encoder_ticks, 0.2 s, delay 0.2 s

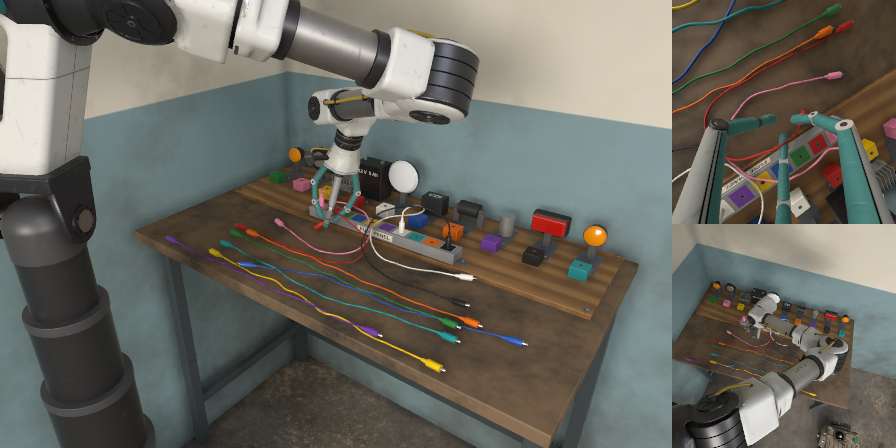R joints 40 67 -67 107 72 -59 36, 505 -333 56, 13 25 -96, 99 1 14, 25, tips 0 -20 200, 16 9 199, -17 9 199. Torso joints 497. Base. Camera -589 -516 608, 88 13 -46, 14 -99 -1
2506,2806,1291,3269,2863,1378,2454,25,0,-20,200,16,9,199,-17,9,199,497,0,0,2048

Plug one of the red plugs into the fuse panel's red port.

2500,2809,1294,3270,2861,1392,2475,26,0,-19,200,17,9,199,-17,9,199,497,0,0,2048
